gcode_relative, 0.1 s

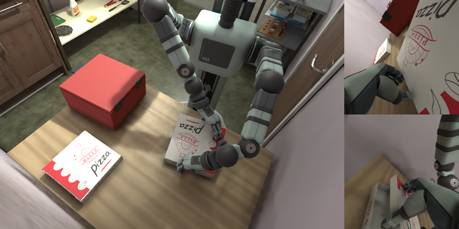R 436 87 87, 10 17 -98, 48 85 20, 81, tips 13 -11 103, 17 90 104, 3 89 105, -10 90 102. L 614 55 35, 5 0 -100, -16 99 -1, 32, tips 12 -17 104, 17 -62 105, 4 -62 105, -11 -62 103. Base. Camera 939 41 800, -57 -14 -81, -35 93 8

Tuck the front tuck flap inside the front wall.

T2 G91 G1 X0.0 Y0.0 Z0.0 A0.0 B0.0 C0.0 S32.2
